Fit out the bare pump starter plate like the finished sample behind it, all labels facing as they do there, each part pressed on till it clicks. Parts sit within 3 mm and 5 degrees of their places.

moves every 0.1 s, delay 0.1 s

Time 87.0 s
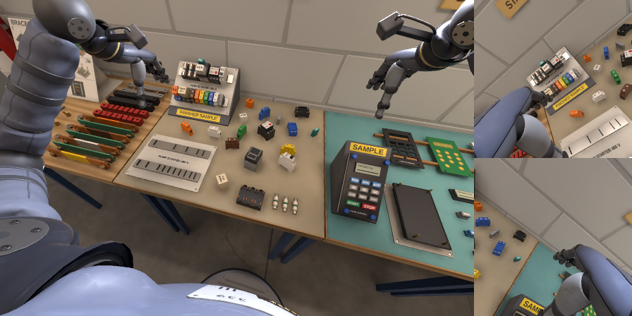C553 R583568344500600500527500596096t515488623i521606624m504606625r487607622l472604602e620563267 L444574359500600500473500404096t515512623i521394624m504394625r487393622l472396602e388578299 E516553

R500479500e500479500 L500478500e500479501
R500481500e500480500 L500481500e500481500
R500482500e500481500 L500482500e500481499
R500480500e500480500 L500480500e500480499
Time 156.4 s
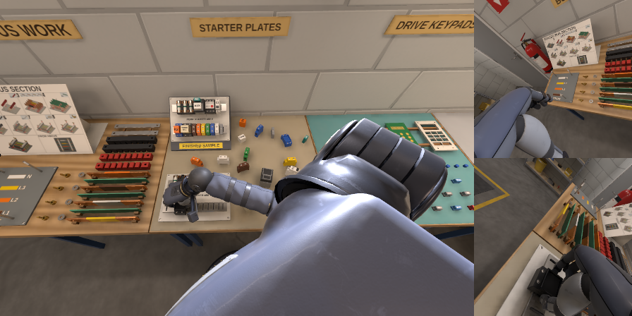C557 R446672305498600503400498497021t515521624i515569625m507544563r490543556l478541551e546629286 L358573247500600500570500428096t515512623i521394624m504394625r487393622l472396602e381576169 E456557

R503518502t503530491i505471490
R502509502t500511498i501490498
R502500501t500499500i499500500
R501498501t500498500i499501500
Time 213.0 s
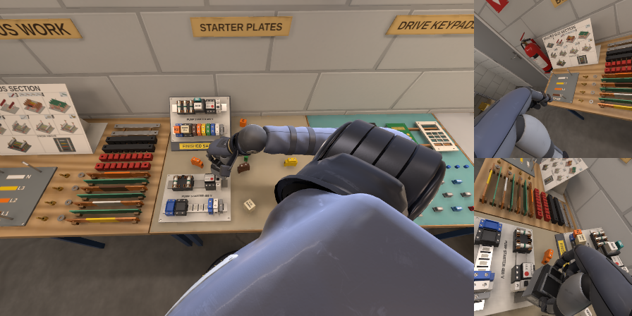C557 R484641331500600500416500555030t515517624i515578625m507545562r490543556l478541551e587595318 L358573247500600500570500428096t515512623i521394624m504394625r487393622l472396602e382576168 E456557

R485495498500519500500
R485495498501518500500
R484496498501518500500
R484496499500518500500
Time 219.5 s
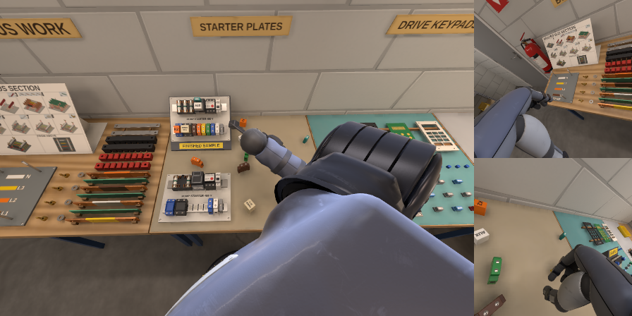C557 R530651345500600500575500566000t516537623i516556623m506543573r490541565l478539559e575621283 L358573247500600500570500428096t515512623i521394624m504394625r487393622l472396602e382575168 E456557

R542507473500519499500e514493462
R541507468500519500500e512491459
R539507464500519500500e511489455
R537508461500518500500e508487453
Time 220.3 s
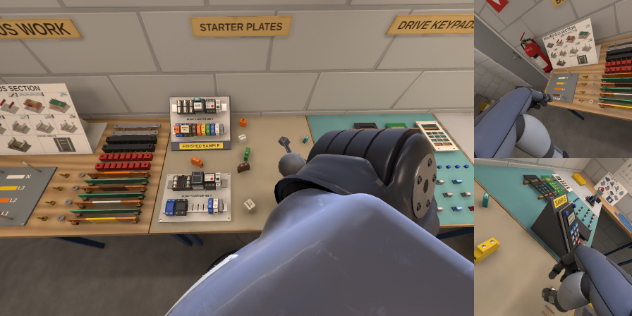C557 R562658317499600500598500518008t515531625i516563625m506544574r490540566l478539560e583611245 L358573247500600500570500428096t515512623i521394624m504394625r487393622l472396602e382575168 E456557

R519526469500510500500e494486470
R511526480499506500500e494493482
R505522490499503500500e495499493
R501513497
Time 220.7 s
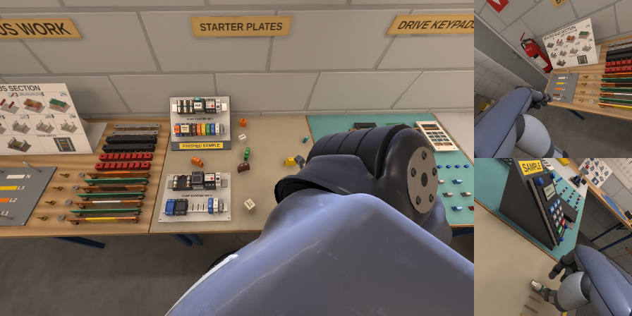C557 R571668304500600500600500504008t515531625i516563625m506544574r490540566l478539560e581605232 L358573247500600500570500428096t515512623i521394624m504394625r487393622l472396602e382575168 E456557

hold
hold
hold
R500508501e506499507
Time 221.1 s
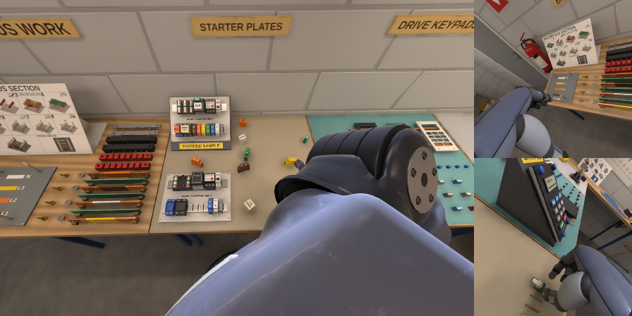C557 R571671303500600500600500503008t515531625i516563625m506544574r490540566l478539560e581605232 L358573247500600500570500428096t515512623i521394624m504394625r487393622l472396602e382575168 E456557

R500515502e512499512
R500514502e512499512
R501509501t500506499i500497500e509499509
R501505500t500507499i500496500e508497507
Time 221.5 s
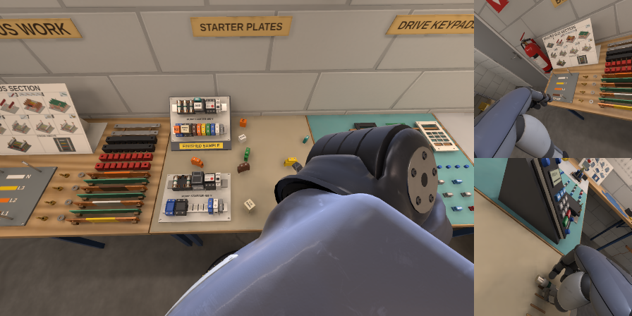C557 R571676303500600500600500503008t515531625i516563625m506544574r490540566l478539560e584605235 L358573247500600500570500428096t515512623i521394624m504394625r487393622l472396602e382575168 E456557

Rt500506500i500496500e508497506
R500501499t500499500i500496500
Rt500503499i500497499
R501501500500500500500t500510497i501491497m500500498r500500498l501500498
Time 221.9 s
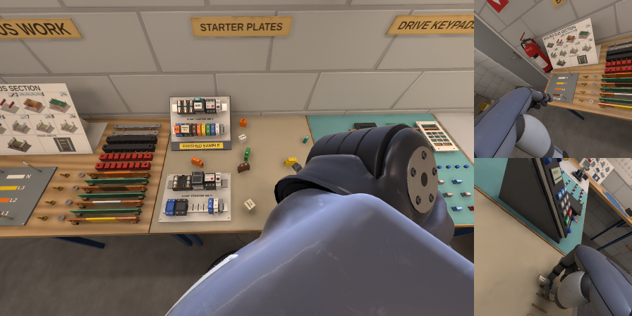C557 R571677303500600500600500503003t515534625i516560626m506544574r490540566l478539560e587604238 L358573247500600500570500428096t515512623i521394624m504394625r487393622l472396602e382575168 E456557

Rt501517494i502486495m500500497r500500497
R500499500t501518493i502485494m500500497l501500497
R499495500500499500500t502518493i503485494m500500497r500500497l501500497e506497503
R496490501500497500500m500500497r500500497e510494506
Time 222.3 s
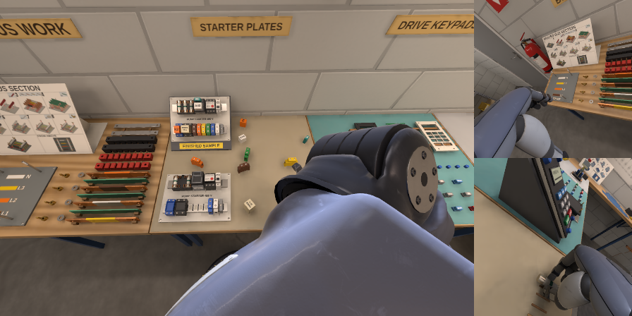C557 R571677303500600500600500503000t515536624i516559625m506544571r490540564l479539557e587604238 L358573247500600500570500428096t515512623i521394624m504394625r487393622l472396602e382575168 E456557

R487485503500491500500t502517494m500500497r500500497l500500498e511494508
R478482505500485500500m500500497r500500497l500500498e510496509
R475484506500481500500e509497511
R474488505500481500500m500500497r500501497l500501498e508499513
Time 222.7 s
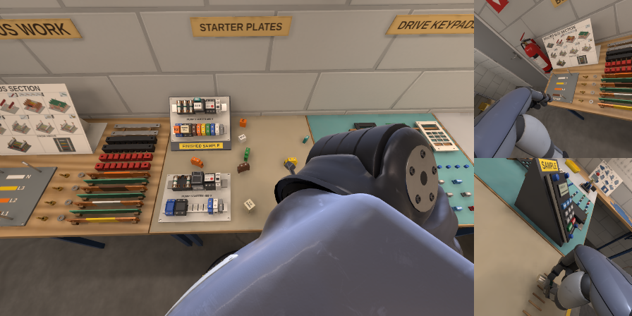C557 R564670305500600500598500519000t515536624i517559625m506544568r490540560l479539554e591602241 L358573247500600500570500428096t515512623i521394624m504394625r487393622l472396602e382575168 E456557

R474491505500482500500e507501514
R474493505500482500500m500500497r500501498l500501498e506502516
R475494506500481500500
R475495506500481501500m500501498r499501498
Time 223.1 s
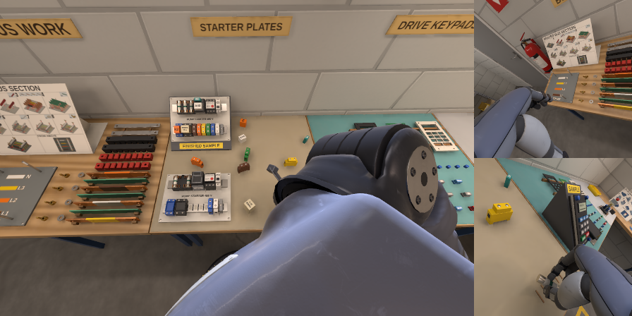C557 R554667307501600500590499545000t515536624i517559625m506544565r490541557l479541552e594603247 L358573247500600500570500428096t515512623i521394624m504394625r487393622l472396602e382576168 E456557

R474495505500482501500l500501499
R474495505500482500500
R474496505500481500500
R474496505500481500500e502504522
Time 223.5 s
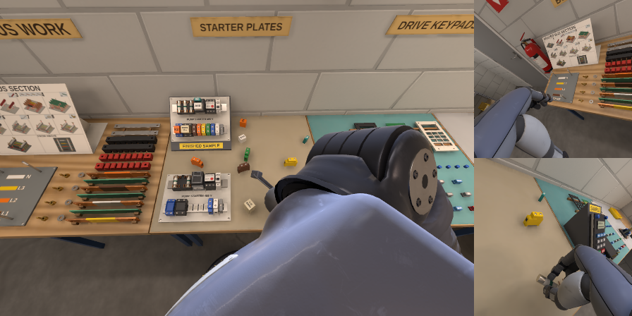C557 R543664309501600500574499567001t515536624i517559625m506545563r490542556l478542551e595604254 L358573247500600500570500428096t515512623i521394624m504394625r487393622l472396602e382576168 E456557

R475495505500482500500e502504522
R475495506500482501500e500505521
R474496506500481501500e499505520
R474495505500481500500e498504521
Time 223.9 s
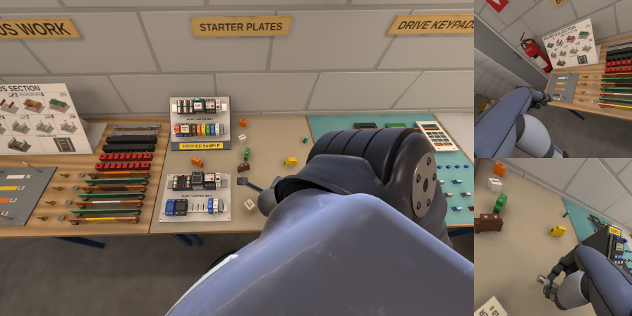C557 R532662311500600500553500585001t515536624i517559625m506545563r490542556l478542551e595606263 L358573247500600500570500428096t515512623i521394624m504394625r487393622l472396602e382575168 E456557

R474495505500482500500
R475495505500482500500
R475496505500481500500
R475496505500481501500
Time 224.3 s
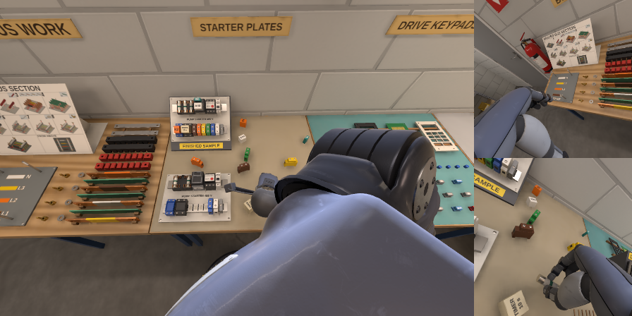C557 R521661313501600501528499596001t515536624i517559625m506545563r490542556l478542551e593609271 L358573247500600500570500428096t515512623i521394624m504394625r487393622l472396602e382576168 E456557

R475495505500482501500
R474495505499482500500e494504524
R474495506500482500500t503517494r500501500e493503526
R475495506500482500500
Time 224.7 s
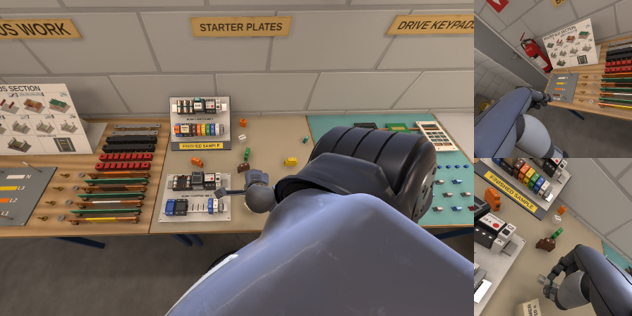C557 R510659316500600500501500600001t515536624i517559625m506545563r490542556l478542551e591610280 L358573247500600500570500428096t515512623i521394624m504394625r487393622l472396602e382575168 E456557

R475495505500481500500
R474495505500481500500
R474495505500482501500
R475495505499482501500
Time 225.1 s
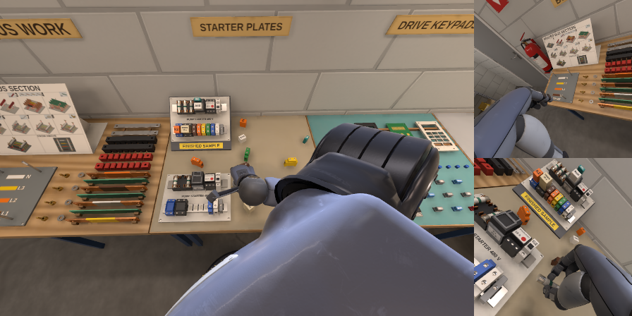C557 R499657318501600501474499597001t516536624i517558625m506545563r490543556l478542551e587611290 L358573247500600500570500428096t515512623i521394624m504394625r487393622l472396602e382575168 E456557

R475496505499481500500
R475496506500481500500
R474495506500482501500
R475495505500482501500
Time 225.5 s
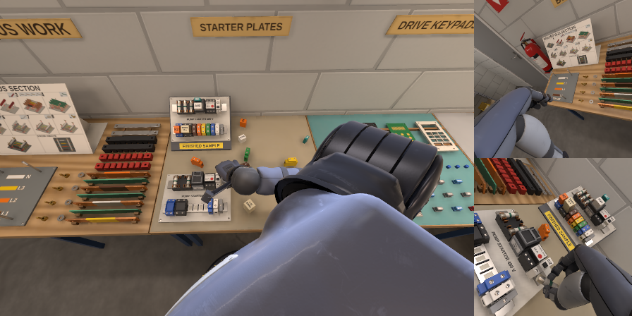C557 R488655320501600500449500586001t516536624i517558625m506545563r490543556l478542551e582611299 L358573247500600500570500428096t515512623i521394624m504394625r487393622l472396602e382575168 E456557

R474495505500482500500
R474495505500481500500e485496526
R474495506500481500500
R475495506500482500500
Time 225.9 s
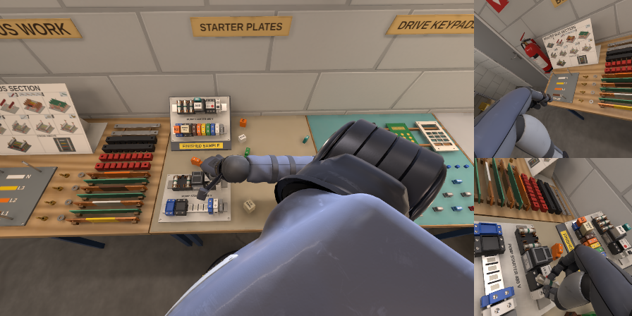C557 R477653322501600501427500569001t516536624i517558625m506545563r490543556l478542551e576611309 L358573247500600500570500428096t515512623i521394624m504394625r487393622l472396602e382575168 E456557

R475495505499482501500
R475496505499481501500
R475496505500481500500
R475497505500482500500
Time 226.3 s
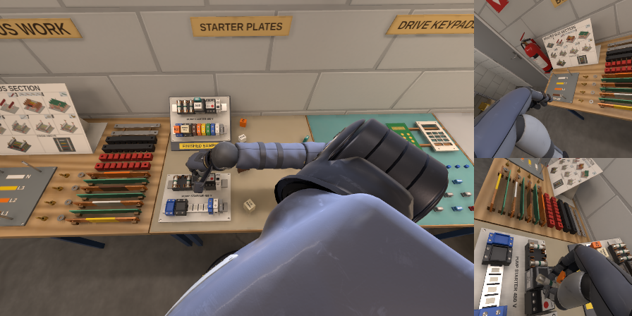C557 R466651325500600500411500546001t516536624i517558625m506545563r490543556l478542551e569609318 L358573247500600500570500428096t515512623i521394624m504394625r487393622l472396602e382575168 E456557

R474499505500482500500
R474501505500482501500
R474505505500481501500
R475509505499482500500
